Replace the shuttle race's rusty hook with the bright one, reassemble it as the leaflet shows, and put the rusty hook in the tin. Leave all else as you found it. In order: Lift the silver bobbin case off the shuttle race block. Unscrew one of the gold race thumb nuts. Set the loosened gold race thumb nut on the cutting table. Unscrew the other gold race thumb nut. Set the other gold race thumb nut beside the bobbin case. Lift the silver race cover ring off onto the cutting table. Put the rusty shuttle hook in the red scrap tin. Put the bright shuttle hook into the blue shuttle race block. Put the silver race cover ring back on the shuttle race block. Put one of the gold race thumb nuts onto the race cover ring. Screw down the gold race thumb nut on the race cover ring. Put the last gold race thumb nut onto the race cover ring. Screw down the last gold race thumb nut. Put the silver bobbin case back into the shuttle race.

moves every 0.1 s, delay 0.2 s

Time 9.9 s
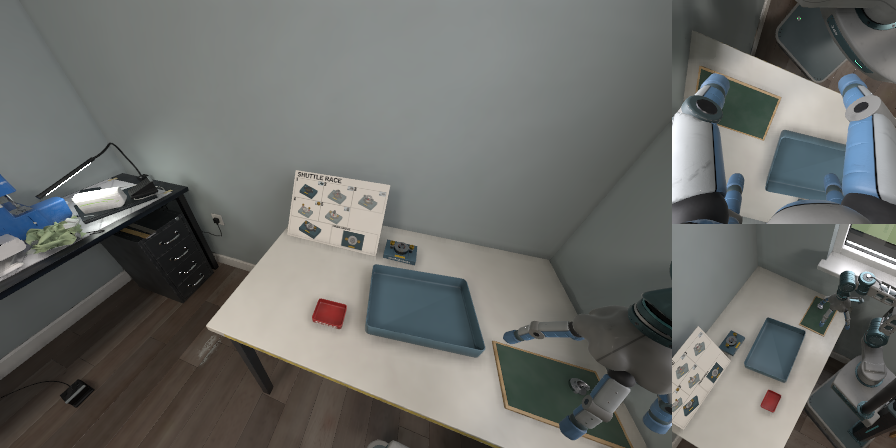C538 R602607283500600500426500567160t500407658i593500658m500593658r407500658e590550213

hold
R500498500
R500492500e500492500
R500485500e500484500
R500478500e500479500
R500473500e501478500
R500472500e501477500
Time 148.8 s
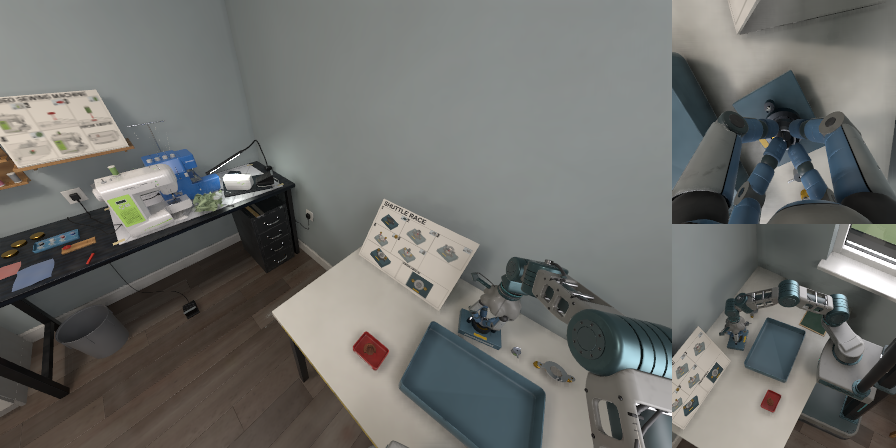C538 R630683349500600501598500479023t500478657i522500657m500521657r491500657e610587286

Rm498490495
Rm498490495
R500500500500501500500m498490495
R500502500500502500500m498490496
R501504500m498490496
R501505500m498490496
R500505500i488499494m498490495
R499505500i488499494m498490495
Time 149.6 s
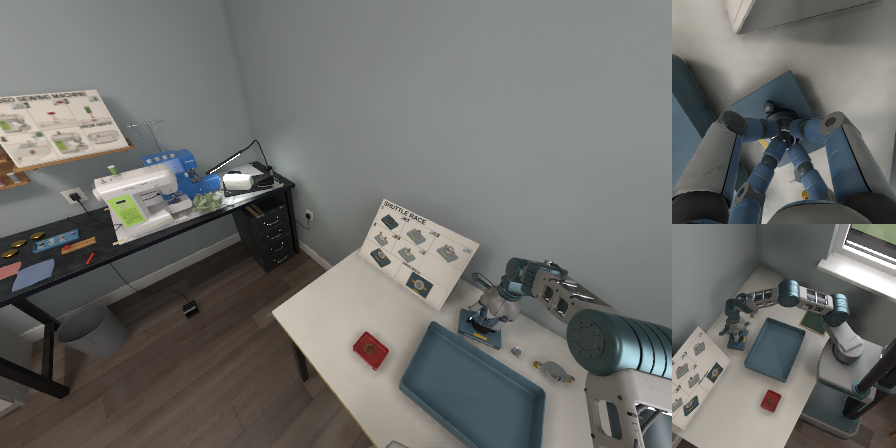C538 R630684349500600501597500477023t500478657i522500657m500521657r491500657e610588286

R500505500i488499494m498490495
R500504500m498490496
R500502500m498490496
R500501500i488499495m498491496
Ri488499495m498490496
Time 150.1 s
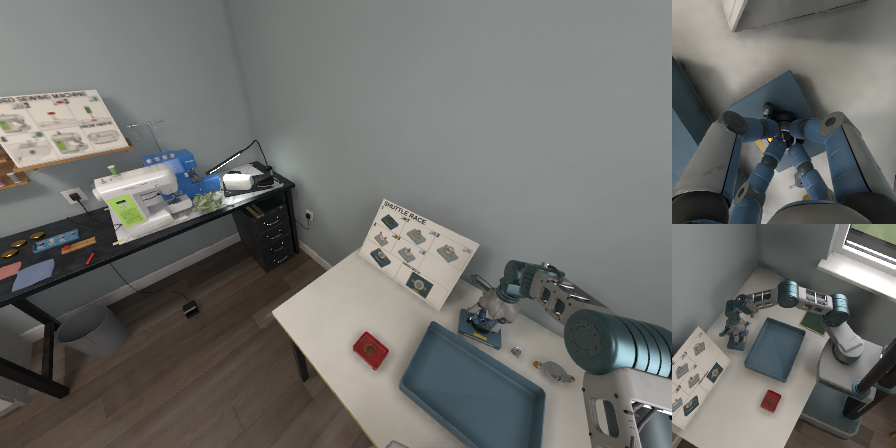C538 R630686349500600501597500477023t500478657i521500657m500520656r491500657e610589287

Ri488499495m498490496
Ri488499495m498490496
Ri488499494m498490495r511499493
Ri488499494m498490495r511499493
Rt500504498i491499496m498493497r508499495
Rt500502499i497500499m499498499r503500499
Rt500499500i501500500m500501500r499500500
Rt500497500i503500500m500503500r497500500
Rt500495500i505500500m500505500r495500500
Rt500493500i507500500m500507500r481500499
Rt500493501i507500501m500508501r484500500
Rt500493501i507500501m500507501
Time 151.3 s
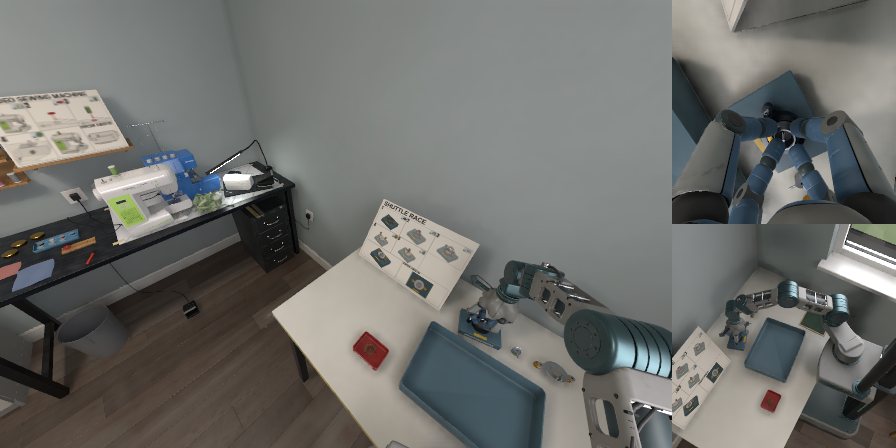C538 R631687349500600501597500477028t500475656i524500657m500523656r488500657e610589287

Rt500499501i502500501m500503501
Rt500502500i494500498m500496499r502500499
Rt500507498i486500495m500489496r510500496
Rt500511496i480500492m500482493r516500493
Rt500506497i490500496m500490496r513500496
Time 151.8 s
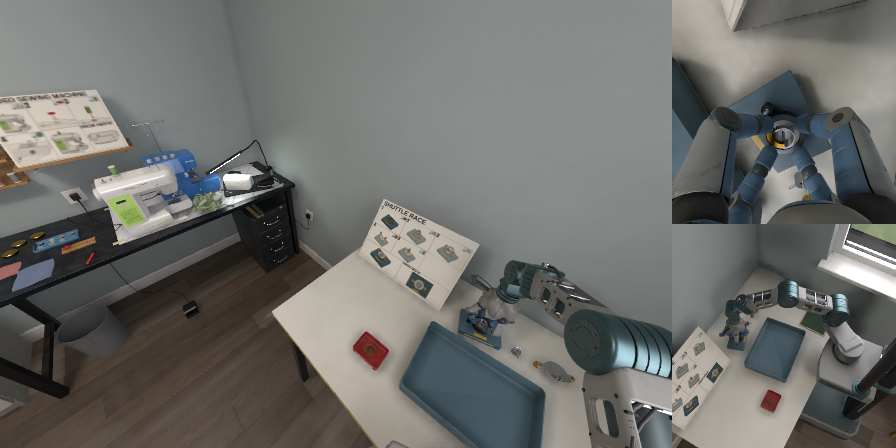C538 R631686349500600501597500478038t500471657i530500658m500528657r475500656e611589287

Rt500497502i508500504m500508504r490500504
R500500499t500493504i514500506m500514506
R500499499i516500506m500516507
R500494500t500498501i508500503m500507503
R499490500i501500500m500503501
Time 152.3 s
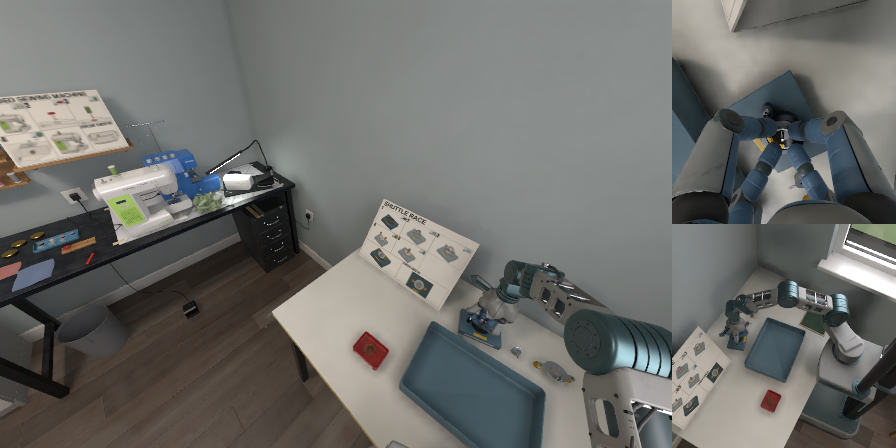C538 R631687349500600501597500477030t500474656i523500656m500523656r479500656e611589287

R502487498t500489499i509500499m500513499r487500500
R506484495500498500500t500484500i513500499m500515499r483500500
R513484489500496500500t500486500m500513499
R522487482500493500500m500506499
R530492476500490500500e515497482
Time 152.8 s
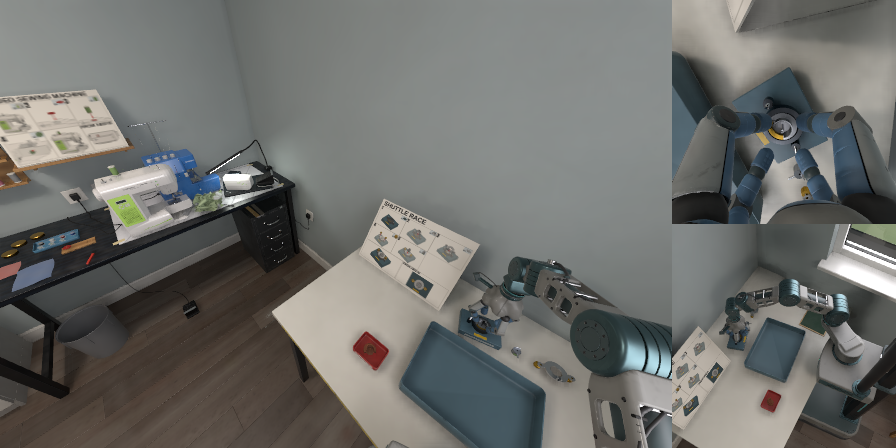C538 R632681348500600501598500479055t500464657i536500658m500537658r465500658e611586285

R535497471499488500500e517501480
R537500469499487500500
R538503469499487500500
R538505469500487500500
R538508468500487500500
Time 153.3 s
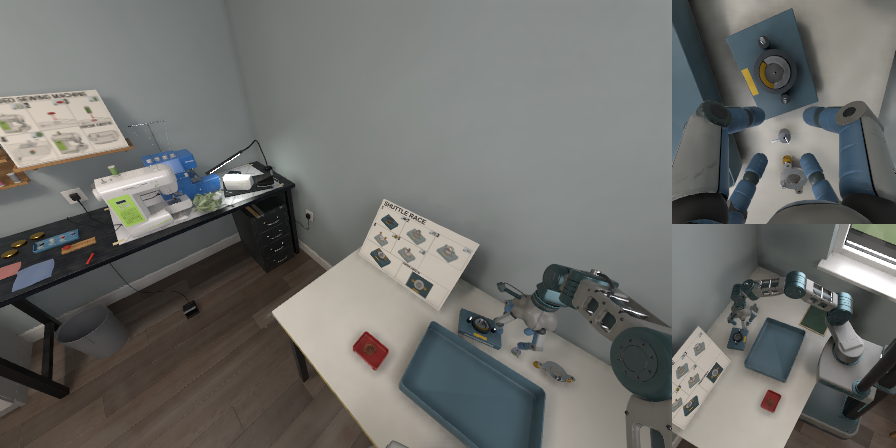C538 R647678335500600501600500497068t500456658i544500658m500543657r456500657e618584275

R536510470500488500500
R533513473499489500500
R527514478499490500500
R520515483500493499500e511512492
R513513489500496499500
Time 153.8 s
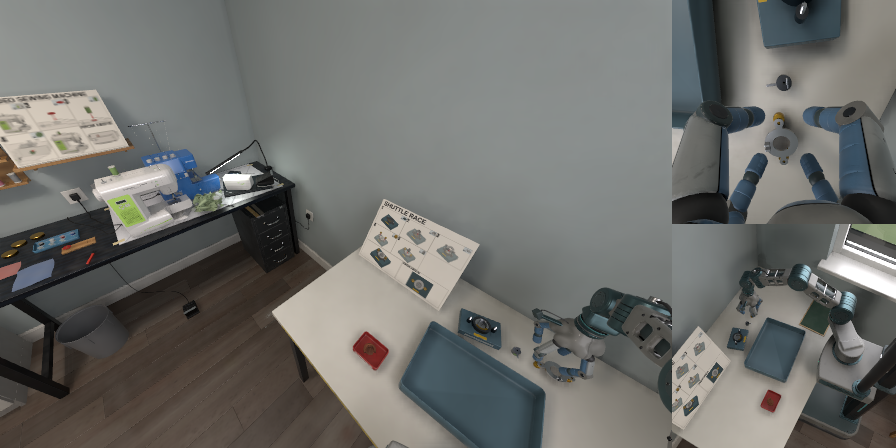C538 R666682319499600500598500520068t500456658i544500658m500543657r456500657e628586267

R506510494
R503507499500499500500
hold
hold
hold
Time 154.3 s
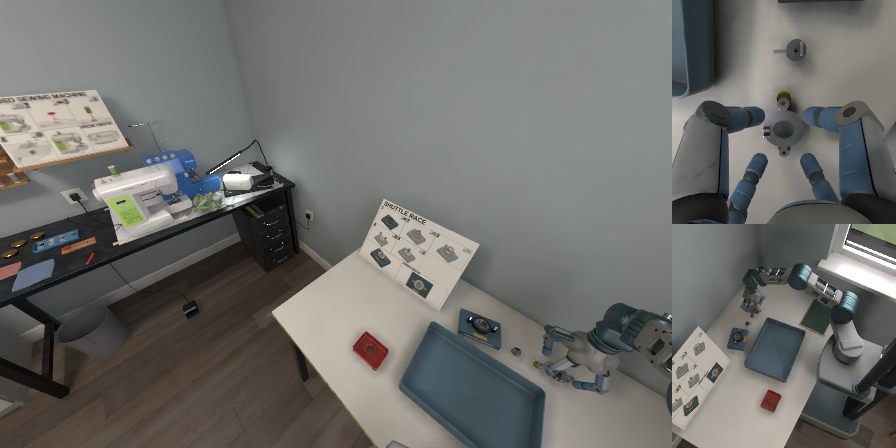C538 R672688314500600500596500527068t500456658i544500658m500543657r456500657e631591264

R499501499
R499504499
R499507500
R499510500
R500511500
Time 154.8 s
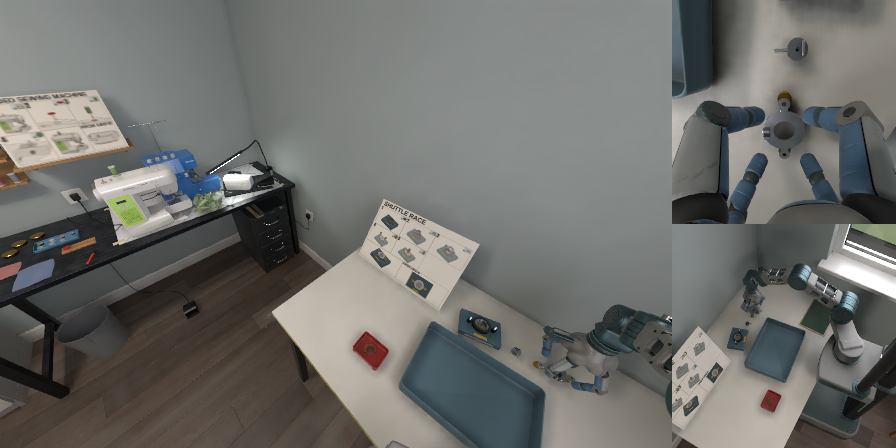C538 R672690314500600500596500528068t500456658i544500658m500543657r456500657e632591265

R500511500
R500508500
R500505500
hold
hold
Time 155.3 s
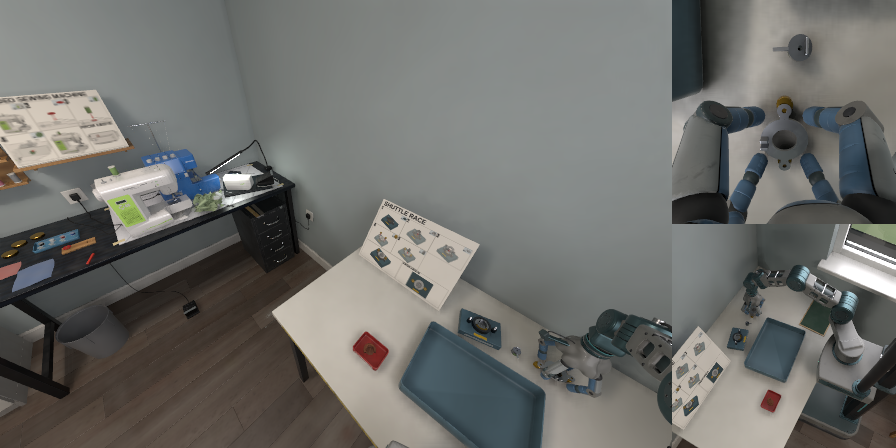C538 R672695314500600500596500528068t500456658i544500658m500543657r456500657e632594266

Rt500505500i495500500m500496500r505500500
hold
Rt500505500i495500500m500496500r505500500
Rt500505500i495500500m500496500r505500500
Rt500505500i495500500m500496500r505500500
Rt500505500i495500500m500496500r505500500
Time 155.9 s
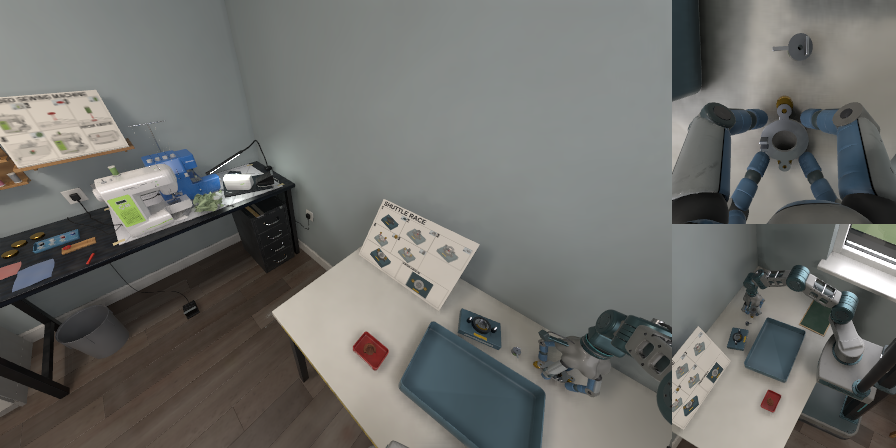C538 R672695314500600500596500528060t500461658i539500658m500540657r461500657e632594266

Rt500502499i497500499m500498499r503500499
Rt500505498i491500497m500492498r509500497
Rt500509496i485500494m500486495r514500494
Rt500510497i484500494m500484495r516500495
Rt500509497r515500495
hold
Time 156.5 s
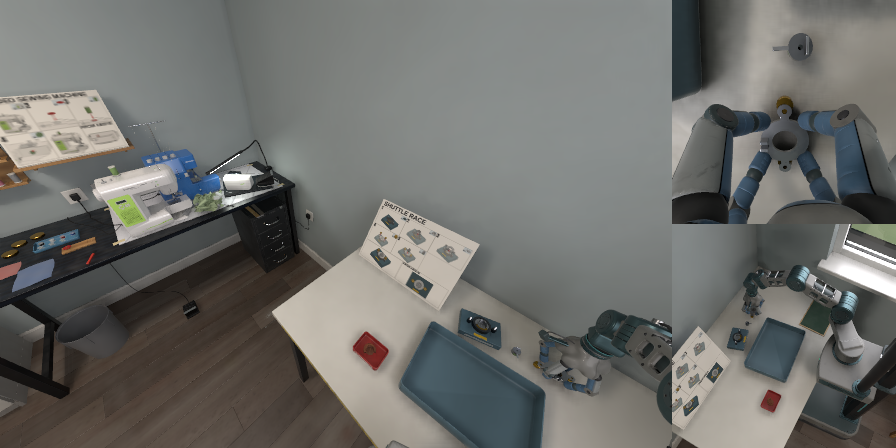C538 R672695314500600500596500528053t500465657i536500657m500538657r464500657e632594266

hold
R500499500
R500497500
R500493500
R499489501
R494484505
R488481509
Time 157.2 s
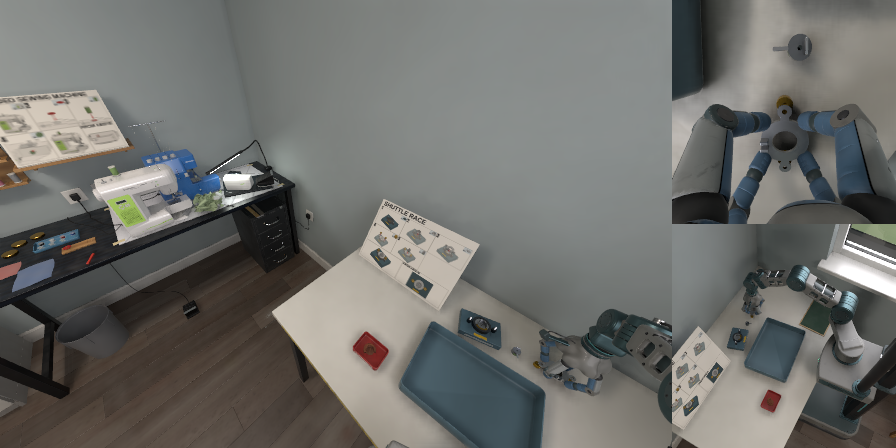C538 R672694314500600500596500528053t500466657i536500657m500538657r464500657e632593266

R479479517
R471480523
R465482529e481491513
R462485532e480496514
R460488533
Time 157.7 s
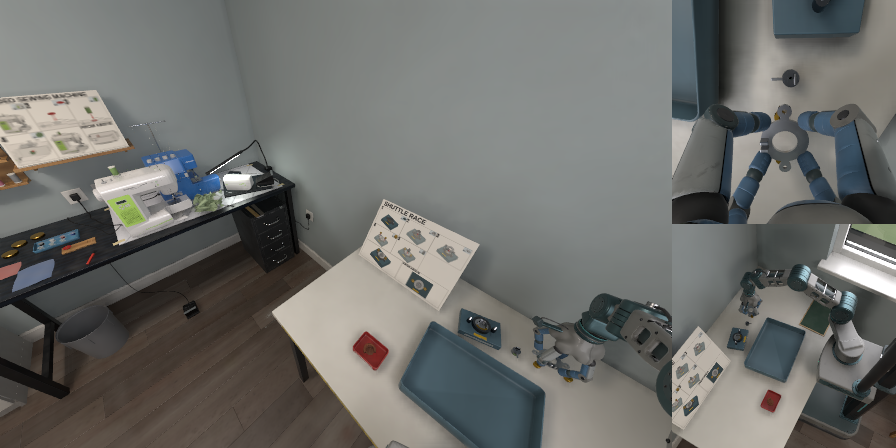C538 R664684321500600500596500528053t500466657i536500657m500538657r464500657e627587268

R459490534
R459494534500499500500
R461498532
R465502528i485501495m500484495r515501495
R471506524i485501495r515501495
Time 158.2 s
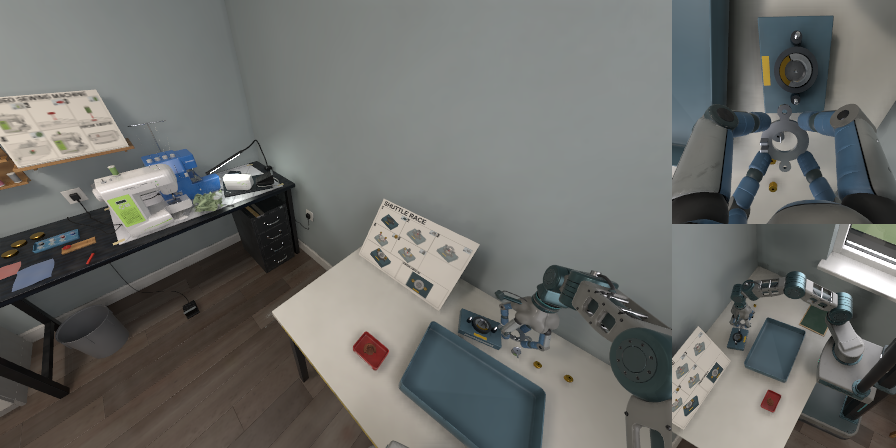C538 R643678338500600500596500528053t500466657i536500657m500538657r464500657e616585277

R481510516i485501495r515501495
R489511509i485502495r515502495
R496509503i485502495r515502495
R499506501i485502495r515502495
Ri485502495r515502495
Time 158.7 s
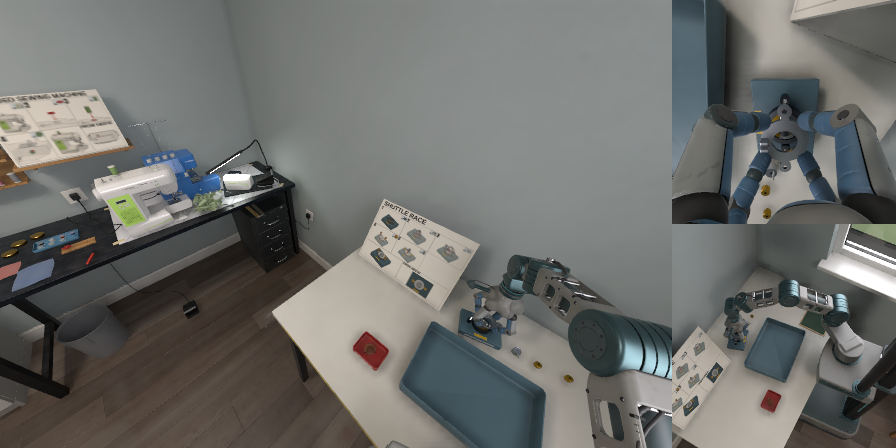C538 R630682348500600500596500528053t500466657i536500657m500537657r464500657e610587286

Rt500508498i485502495r515502495
R500500500i485502495r515502495
Ri485502495r515502495
Ri485502495r515502495
Ri485502495r515502495
Ri485502495r515502495
R500500500i485502495r515502495
R501502500i485502495r515502495
R501504500i485502495r515502495
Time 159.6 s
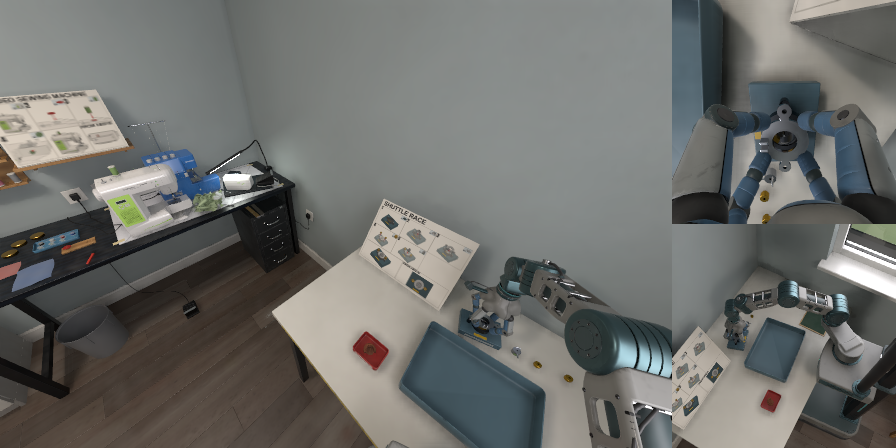C538 R630684349500600500596500528053t500466657i536500657m500537657r464500657e610588286

R500504500i485502495r515502495
R500504500i485502495r515502495
R500505500i485502495r515502495e501507501
R500505500i485502495r515502495
R500505499i485502495r515502495
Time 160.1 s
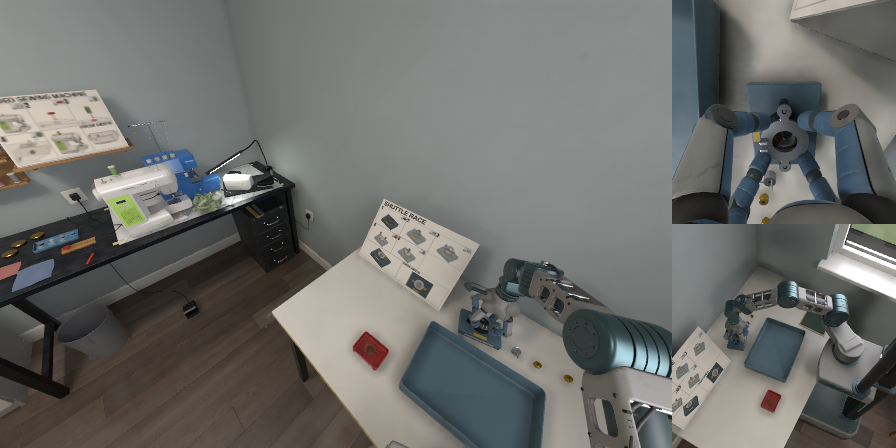C538 R630686349500600500596500528053t500466657i536500657m500537657r464500657e610589287

R499504500i485502495r515502495
R500504500i485503495m499484494r515502495
R500502500i485503495r515503495
Ri485503495m499484494r515503495
Ri485503495m499484495r515503495
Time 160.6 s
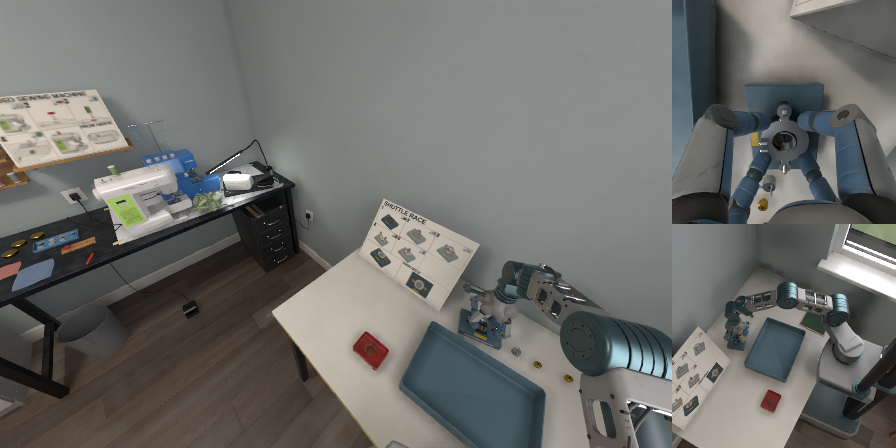C538 R630688349500600500596500528053t500465657i536500657m500537657r464500657e610591287

Ri485503495r515503495
Ri485503495r515503495
Ri485503495m499484495r515503495
Ri485503495r515503495
R500500500t500506498i489502496m500488496r511502496
Rt500502499i496501499m500496499r504501499
Rt500499500i501500500m500501500r499500500
Rt500497500i503500500m500503500r497500500
Rt500495500i505500500m500505500r495500500
Rt500493500i506500500m500506500r494500500
Rt500495500i504500500m500503500r496500500
Rm500501500
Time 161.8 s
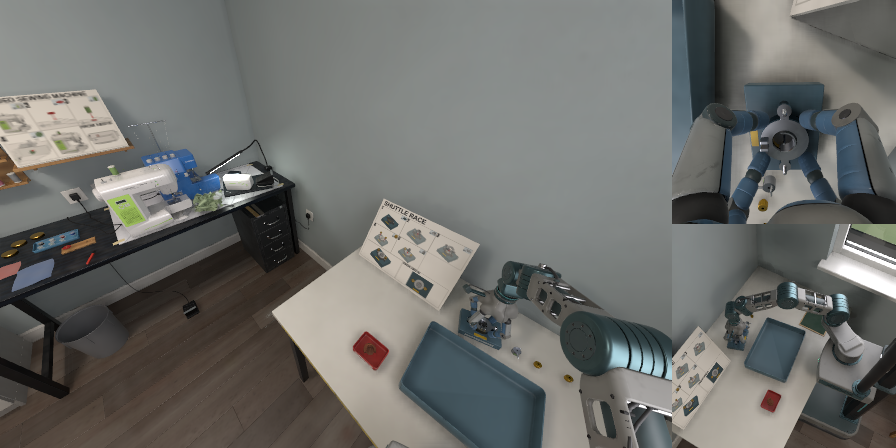C538 R630688349500600500596500528059t500462657i539500657m500540657r461500657e610591287

Rm500499500
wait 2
R500498500
R500496500
R500492500
R500489499t500505500i494500500m500495500r505500500
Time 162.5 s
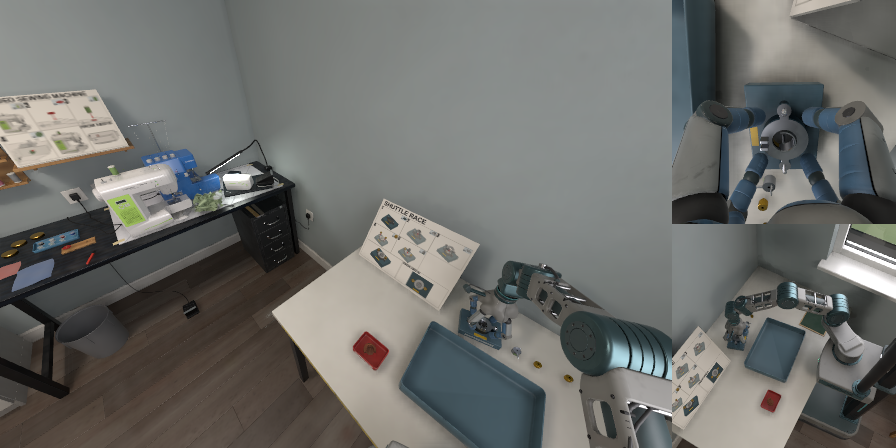C538 R630687349500600500596500528066t500457657i542500657m500543657r457500657e610591287

R501484499499498500500t500511500i488500500m500489500r512500500
R503482497499494500500t500511500i488500500m500489500
R508484494500486501500t500511500i488500500m500489500r512500500
R514487489500476501500t500511500i489500500m500489500r512500500
R520491484500468500500t500501499i497500499m500498499r503500499
